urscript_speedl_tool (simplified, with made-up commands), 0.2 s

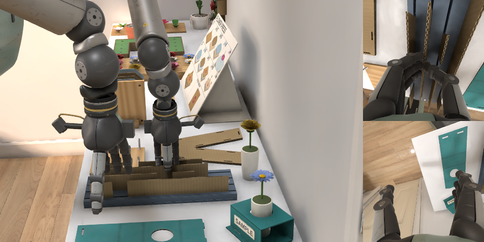R -155 546 1003, 0 100 0, 15 0 99, 126, tips 0 -75 145, 23 74 147, 0 74 147, -23 74 147. L -57 702 1388, 0 99 14, 6 14 -99, 0, tips 0 8 144, 23 -7 146, 0 -7 146, -23 -7 146. Camera 771, -1 39 92, 100 3 0

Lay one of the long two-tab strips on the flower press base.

right: speedl(in_tool([0.000, 0.000, 0.000, 0.00, 0.00, 0.00]), a=5)
right: rq_move(0)
right: set_thumb([0.000, 0.000, 0.000])
right: set_index([0.000, 0.000, 0.000])
right: set_middle([0.000, 0.000, 0.000])
right: set_ring([0.000, 0.000, 0.000])
left: speedl(in_tool([0.003, -0.017, -0.105, 0.00, 0.00, 0.00]), a=5)
left: rq_move(255)
left: set_thumb([0.000, 0.000, 0.000])
left: set_index([0.000, 0.000, 0.000])
left: set_middle([0.000, 0.000, 0.000])
left: set_ring([0.000, 0.000, 0.000])
